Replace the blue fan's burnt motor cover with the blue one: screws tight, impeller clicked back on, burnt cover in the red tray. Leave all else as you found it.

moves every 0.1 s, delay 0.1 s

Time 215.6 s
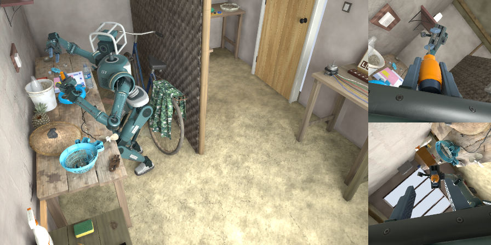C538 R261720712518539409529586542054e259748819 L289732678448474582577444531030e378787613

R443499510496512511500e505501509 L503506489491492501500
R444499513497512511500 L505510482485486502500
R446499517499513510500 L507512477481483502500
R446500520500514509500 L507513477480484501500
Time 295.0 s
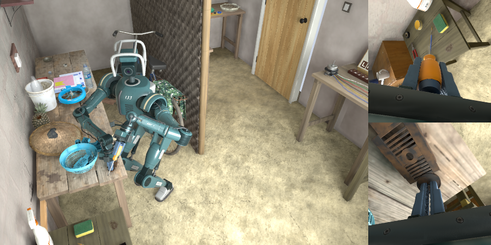C538 R377836555498598483598499481005e327775619 L404766516463569438535572560030e493759544

R500500500502500500500
R500500500504500500500
R500500500506500499500
R499501499508500499500
R500501499509500499500
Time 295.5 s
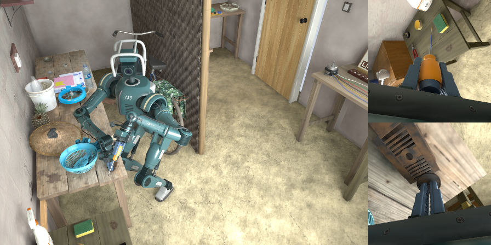C538 R377836555499599488598499481005e329775618 L404766516463569438535572560030e493759544

R500500500508500499500
R500499500506500500500
R500499500504500500500
R500498500502500500500
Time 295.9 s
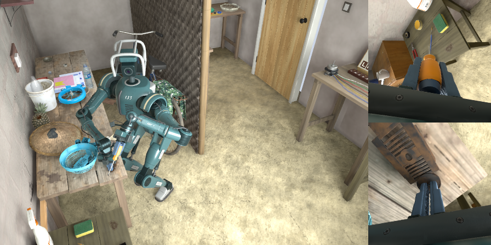C538 R377836555500600500598500481005e333775616 L404766516463569438535572560030e493759544

R500498500
R500497500
R500497500
R500497500
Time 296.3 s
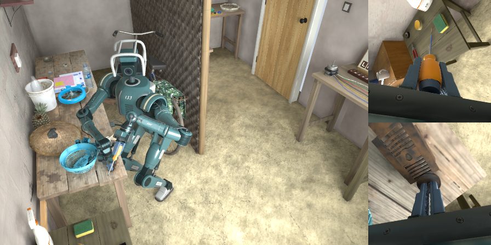C538 R377835555500600501598500481005e334774615 L404766516463569438535572560030e493759544

R500497500
R500497500
R500497500
R500498500
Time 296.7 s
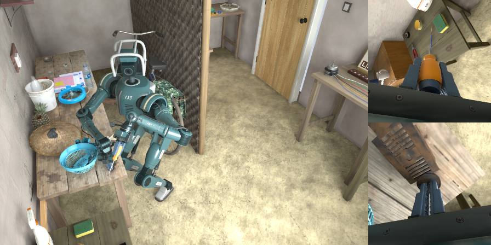C538 R377834555500600501598500481005e334774615 L404766516463569438535572560030e493759544

R500499500
R500499500
hold
hold
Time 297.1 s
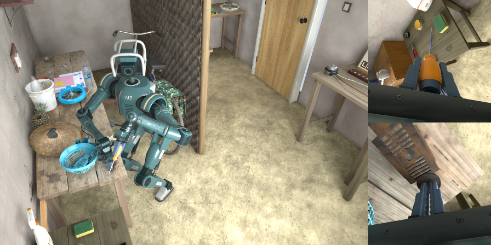C538 R377833555500600501598500481005e334773615 L404766516463569438535572560030e493759544

hold
R500501500
hold
R500502500
R500503500
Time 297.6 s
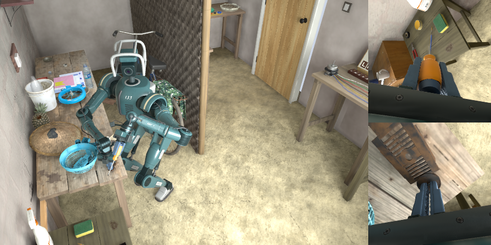C538 R377834555500600501598500481005e334773615 L404766516463569438535572560030e493759544

R500503500
R500503500
R500503500
R500503500
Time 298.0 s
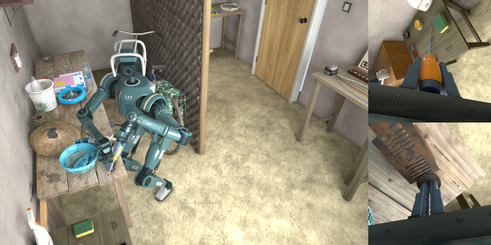C538 R377835555500600501598500481005e334774615 L404766516463569438535572560030e493759544

R500503500
R500503500
R500503500
R500503500
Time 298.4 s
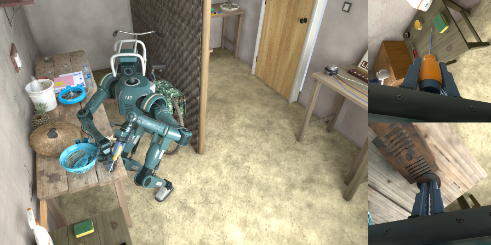C538 R377836555500600501598500481005e334775615 L404766516463569438535572560030e493759544

R500503500
R500503500
R500503500
R500503500
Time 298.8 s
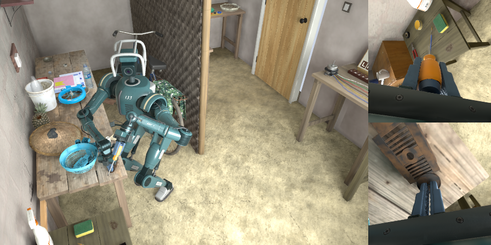C538 R377838555500600501598500481005e335776615 L404766516463569438535572560030e493759544

R500503500
R500503500
R500500500
hold
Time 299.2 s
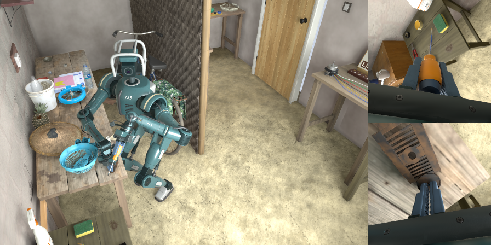C538 R377838555500600501598500481005e335776615 L404766516463569438535572560030e493759544

hold
hold
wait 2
R499500500500500500510
hold
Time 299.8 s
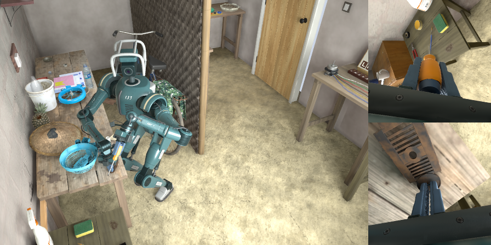C538 R377838555500600501598500481005e335776615 L404766516463569438535572560030e493759544

hold
hold
hold
hold
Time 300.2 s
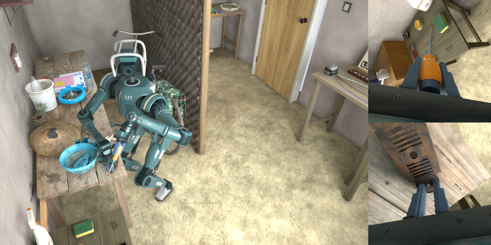C538 R377838555500600501598500481015e335776615 L404766516463569438535572560030e493759544

hold
hold
R500499500
R500497500
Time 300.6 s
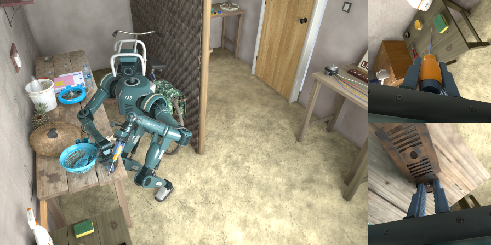C538 R377838555500600501598500481015e335776615 L404766516463569438535572560030e493759544

R500496500
R500495500
R500492500
R500490500499500500500
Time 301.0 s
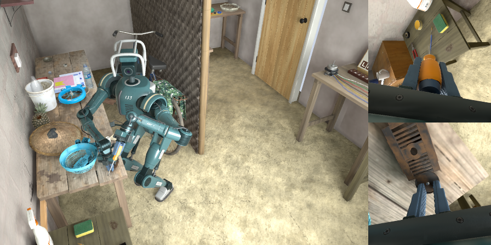C538 R377836555500600501598500481015e334775615 L404766516463569438535572560030e493759544

R500491500
R500493500
hold
hold
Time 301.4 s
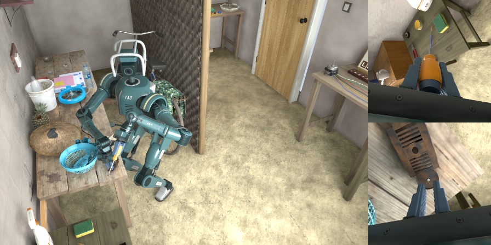C538 R377833555500600500598500481015e333774615 L404766516463569438535572560030e493759544

hold
R500504501
R500507502
R499508502
R499507501
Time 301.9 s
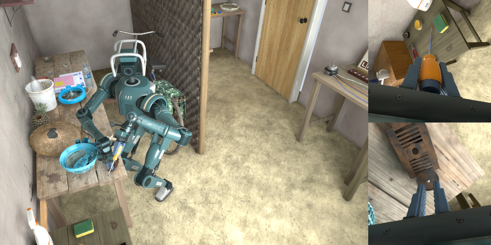C538 R377835555500600500598500481015e333775616 L404766516463569438535572560030e493759544

R500506500
R500505499
hold
hold
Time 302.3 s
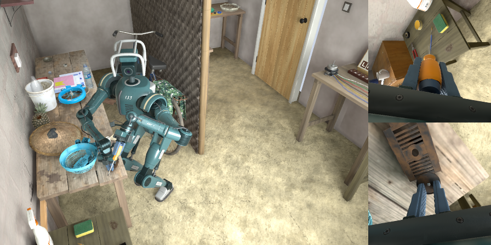C538 R377837555500600501598500481015e334776616 L404766516463569438535572560030e493759544

hold
hold
R500500500499500500497
R500500500499500500496
hold
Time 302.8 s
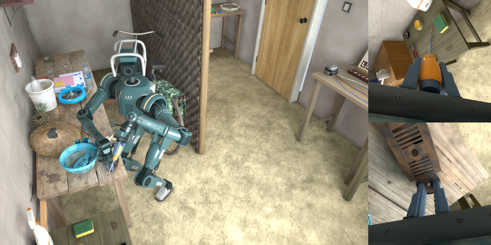C538 R377837555500600500598500481012e333776616 L404766516463569438535572560030e493759544

R500500501501500500497
hold
R500500500500500500497
hold
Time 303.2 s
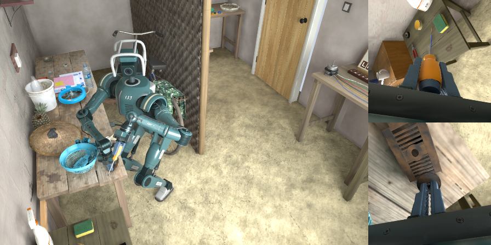C538 R377837555500600500598500481005e333776616 L404766516463569438535572560030e493759544

hold
R500500500500500500509
hold
hold
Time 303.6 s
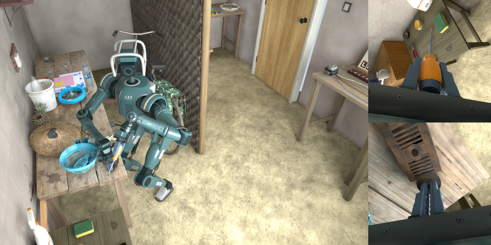C538 R377837555500600500598500481005e333776616 L404766516463569438535572560030e493759544

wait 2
R500499500500500500506
R500497500
R500496500
R500495500
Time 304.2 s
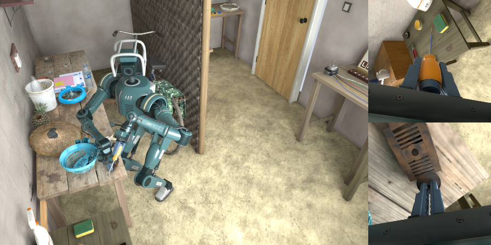C538 R377836555500600500598500481005e333775616 L404766516463569438535572560030e493759544

R500495500
R500495500
R500496500
R500497500
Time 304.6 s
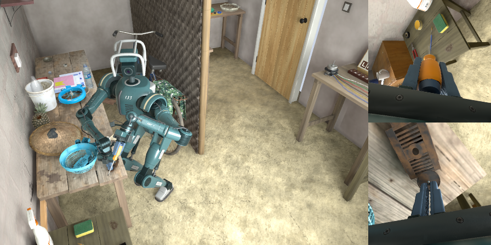C538 R377834555500600500598500481005e333775616 L404766516463569438535572560030e493759544

R500498500
hold
hold
hold
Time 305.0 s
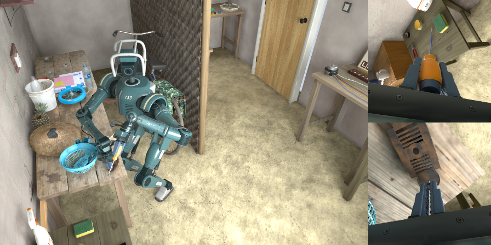C538 R377833555500600500598500481005e333774616 L404766516463569438535572560030e493759544

R500489500
R500477500
R500466500
R499460501e496478498
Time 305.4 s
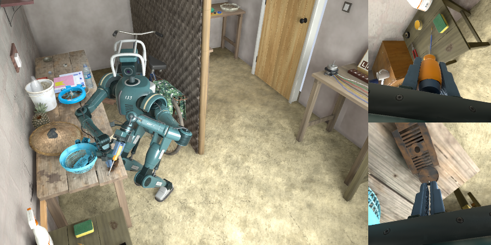C538 R377827555500600500598500481005e332772615 L404766516463569438535572560030e493759544

R499457500e497475498
R497458500500501500500e498477498
R484466498500502500500e492481502
R468475496500503500500
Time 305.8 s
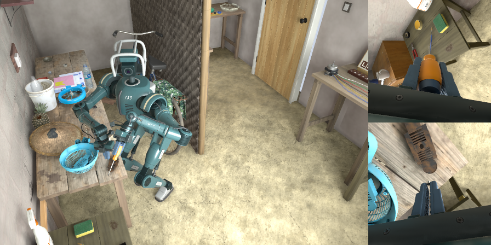C538 R376809555500600500598500480005e331762615 L404766516463569438535572560030e493759544

R455487494500504500500
R449496493500504500500
R447500492500504500500
R447501492500504500500
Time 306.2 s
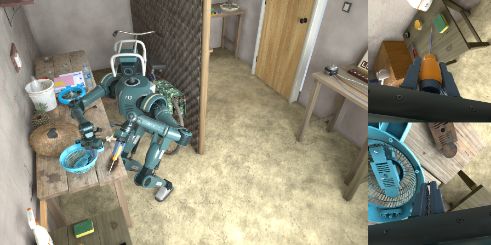C538 R356804553500600500597500475005e323759619 L404766516463569438535572560030e493759544

R447501492500505500500
R448501493500505500500
R451507493500504501500
R458515494500503501500
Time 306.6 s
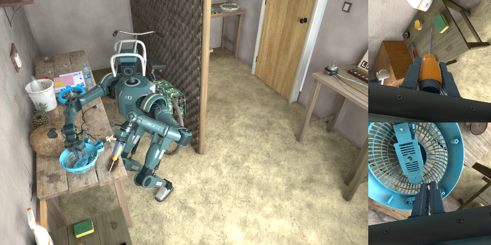C538 R334804550501600500595499468005e318759623 L404766516463569438535572560030e493759544

R475526496500502501500
R490532498e499513503
R498531500e499512503
R500524500
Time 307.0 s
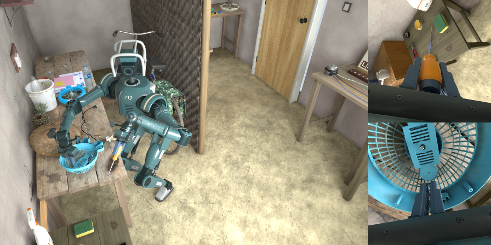C538 R324817549500600500594500466005e317764624 L404766516463569438535572560030e493759544

R500517500
R501511500
R500505500
hold
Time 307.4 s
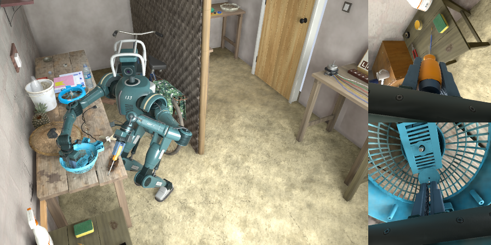C538 R324823549500600500594500466005e317766624 L404766516463569438535572560030e493759544

R500500500
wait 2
R500502500
R501504501500500499500
R501505501
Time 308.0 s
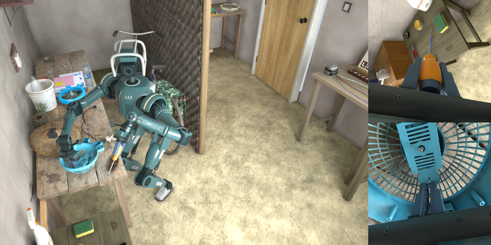C538 R324823549500600500594500466005e317767624 L404766516463569438535572560030e493759544

R500504500
hold
hold
hold
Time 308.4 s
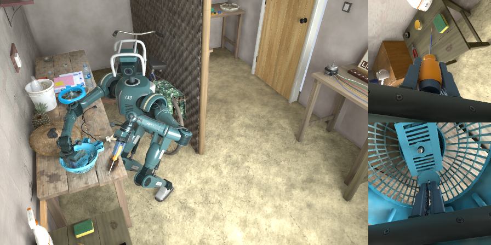C538 R325825549500600500594500466005e317768624 L404766516463569438535572560030e493759544

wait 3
R500501500
R500502500
R500502500
R500502500
R500502500
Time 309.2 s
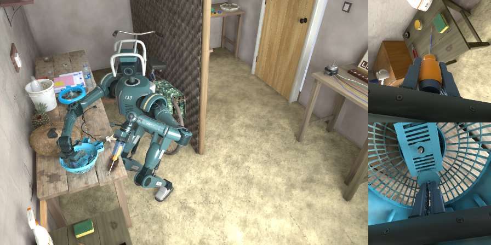C538 R324825549500600500594500466005e317768624 L404766516463569438535572560030e493759544

R500502500
R500502500
hold
hold
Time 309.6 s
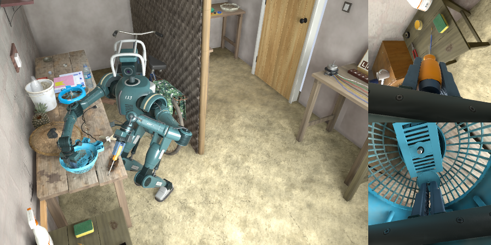C538 R324826549500600500594500466005e317768624 L404766516463569438535572560030e493759544

hold
R500500500500500500510
R500500500500500500509
hold
hold
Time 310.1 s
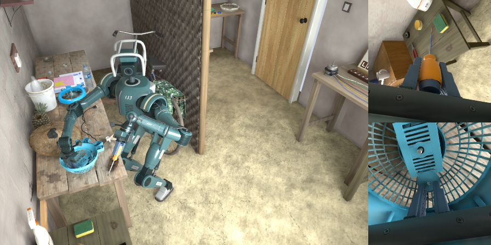C538 R324826549500600500594500466014e317768624 L404766516463569438535572560030e493759544

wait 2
R500489500
R500476500
R500465501
R500459501500500500532
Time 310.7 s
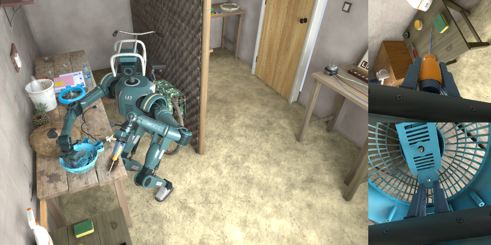C538 R325821549501600500594500466014e317766624 L404766516463569438535572560030e493759544

R500456504500497500500
R499457510500491500500e490477506 L498500502501500499500
R498467525500478500500 L485503513504501496500
R497479540500464500500 L470505525507503493500
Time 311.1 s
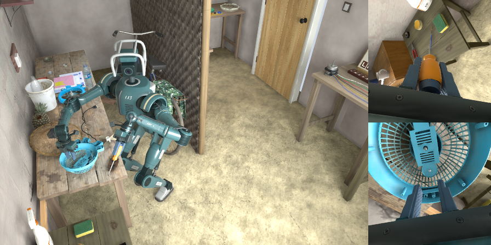C538 R325803551500600500596500472033e314757625 L404766516463570439536572560030e492759544

R496488549500457500500 L461506532509503491500
R497490552500454500500e467499539 L459506535510503491500e438494477
R498491552501454500500 L460506536510504491500
R497491552501454500500 L460505535510504491500
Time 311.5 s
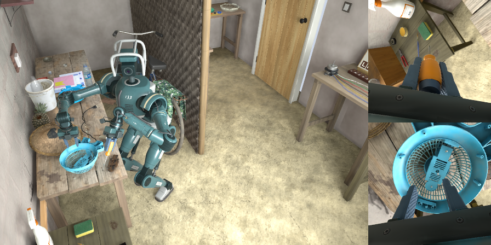C538 R324795573500600499593500538046e298756645 L387768531471582451547557567030e462758533

R497492552501454500500e478489543 L459506535510504492500e456463498
R497492552501454500500e481487544 L460506536510504492500e465451503
R498491552500454500500e484495543 L462504535511504493500e464459507
R497492551501453500500e487494545 L460506535511505493500e458467511
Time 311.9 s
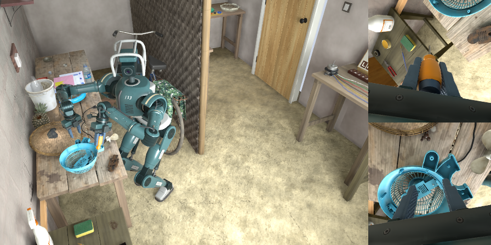C538 R323792592500600500556500583046e291753659 L373771544479590463557542571030e447746533

R497492551501453500500e490490547 L459505535511505493500e457474513
R498491551501454499500e493494547 L460504536511505493500e455480516
R497492551501454500500 L460504535511505493500e454486519
R497492550501455500500 L460504534511504493500e453494521
